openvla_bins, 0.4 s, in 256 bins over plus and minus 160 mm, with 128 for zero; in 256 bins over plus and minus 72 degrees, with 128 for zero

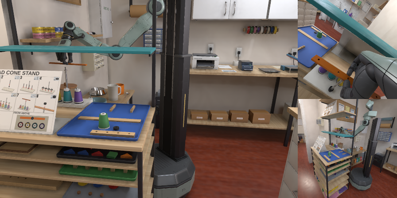R -519 -218 1433, 5 96 27, -16 28 -95, 6, tips 23 38 128, 24 72 130, 8 54 76, -13 51 67. Base. Camera 1327, 0 -95 -31

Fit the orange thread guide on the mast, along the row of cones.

120 138 112 130 128 128 0 128 128 128 128 128 128 128 128 128 128 128 128 128 128 128
